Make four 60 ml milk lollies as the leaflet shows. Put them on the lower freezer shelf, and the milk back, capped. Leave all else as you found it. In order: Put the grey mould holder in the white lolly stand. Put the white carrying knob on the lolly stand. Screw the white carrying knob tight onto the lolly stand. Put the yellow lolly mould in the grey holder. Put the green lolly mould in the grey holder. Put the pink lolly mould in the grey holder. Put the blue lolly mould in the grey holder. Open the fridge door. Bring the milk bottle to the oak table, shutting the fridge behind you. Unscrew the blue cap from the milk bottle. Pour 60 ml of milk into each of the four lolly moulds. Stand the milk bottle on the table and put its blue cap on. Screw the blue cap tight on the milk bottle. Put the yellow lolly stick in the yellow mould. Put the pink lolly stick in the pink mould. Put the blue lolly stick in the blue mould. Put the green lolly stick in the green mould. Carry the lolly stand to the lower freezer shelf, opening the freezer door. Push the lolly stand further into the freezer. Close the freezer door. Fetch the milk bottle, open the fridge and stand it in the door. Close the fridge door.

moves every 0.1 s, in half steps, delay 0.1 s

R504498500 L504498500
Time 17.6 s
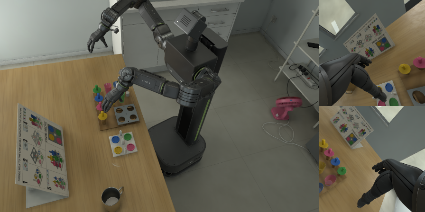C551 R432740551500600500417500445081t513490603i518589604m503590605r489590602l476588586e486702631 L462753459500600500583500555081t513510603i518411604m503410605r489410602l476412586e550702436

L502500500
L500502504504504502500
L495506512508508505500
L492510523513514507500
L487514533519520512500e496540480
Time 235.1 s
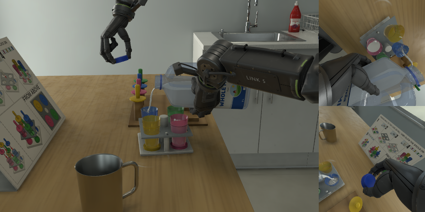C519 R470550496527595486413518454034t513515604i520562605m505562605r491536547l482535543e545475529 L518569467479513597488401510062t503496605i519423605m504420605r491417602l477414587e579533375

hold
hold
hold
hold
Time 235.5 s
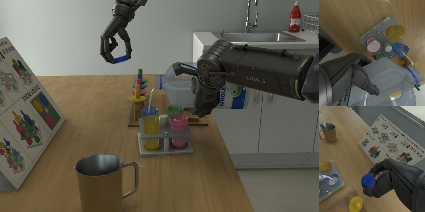C519 R470550496527595486413518454034t513515604i520562605m505562605r491536547l482535543e545475529 L518569467479513597488401510062t503496605i519423605m504420605r491417602l477414587e579533375

hold
hold
hold
Ri499491498m499492498
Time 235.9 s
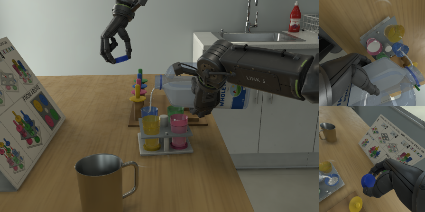C519 R470550496527595486413518454034t513515604i520562605m505562605r491536547l482535543e545475529 L518569467479513597488401510062t503496605i519423605m504420605r491417602l477414587e579533375

hold
hold
hold
hold
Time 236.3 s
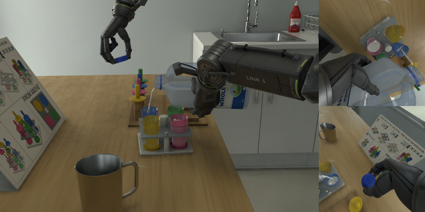C519 R470550496527595486413518454034t513516604i520563605m504562605r491536547l482535543e545475529 L518569467479513597488401510062t503496605i519423605m504420605r491417602l477414587e579533375

hold
hold
hold
hold
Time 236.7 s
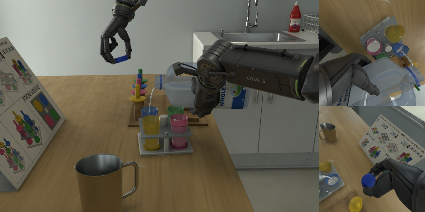C519 R470550496527595486413518454034t513516604i520563605m504562605r491536547l482535543e545475529 L518569467479513597488401510062t503496605i519423605m504420605r491417602l477414587e579533375

hold
hold
hold
hold
